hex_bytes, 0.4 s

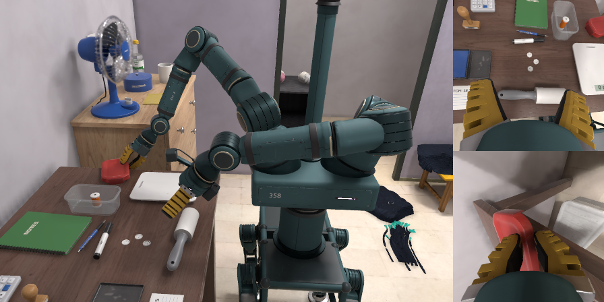R -377 680 1196, -65 72 -26, 71 69 15, 16. L -121 514 724, -63 77 15, 23 0 97, 80. Camera 691, 0 46 89, 100 -1 0

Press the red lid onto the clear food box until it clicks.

7F67B67B45738037EDE987FF7FF800800800800152
